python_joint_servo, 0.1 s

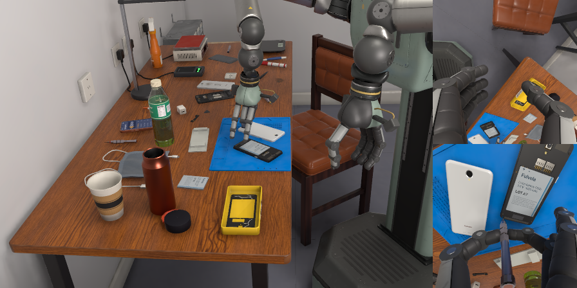R joints 113 43 -123 123 -70 0 124, 448 -235 65, 6 -7 -100, 74 67 0, 5, tips 0 -13 129, 23 81 144, 0 10 131, -23 81 144. L joints 139 55 -126 125 -76 15 -26, 472 291 217, 18 0 -98, 98 -2 18, 52, tips 0 36 145, 23 -34 146, 0 -34 146, -23 -34 146. Torso joints 629. Base. Camera 1056 971 770, -33 -80 -49, -90 42 -8
right.servo_j([1.965, 0.757, -2.144, 2.154, -1.225, 0.004, 2.167])
right.gripper.move(0.005)
right.move_thumb(0.000, -0.013, 0.129)
right.move_index(0.023, 0.081, 0.144)
right.move_middle(0.000, 0.010, 0.131)
right.move_ring(-0.023, 0.081, 0.144)
left.servo_j([2.429, 0.964, -2.201, 2.186, -1.319, 0.262, -0.449])
left.gripper.move(0.052)
left.move_thumb(0.000, 0.036, 0.145)
left.move_index(0.023, -0.034, 0.146)
left.move_middle(0.000, -0.034, 0.146)
left.move_ring(-0.023, -0.034, 0.146)
torso.move(0.629)
base.move(0.000, 0.000, 0.000)

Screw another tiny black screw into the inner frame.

right.servo_j([1.995, 0.791, -2.184, 2.182, -1.161, -0.013, 1.647])
right.gripper.move(0.000)
right.move_thumb(0.000, 0.009, 0.112)
right.move_index(0.023, 0.082, 0.144)
right.move_middle(0.000, -0.023, 0.098)
right.move_ring(-0.023, 0.082, 0.144)
left.move_middle(0.000, -0.034, 0.147)
left.move_ring(-0.023, -0.034, 0.147)
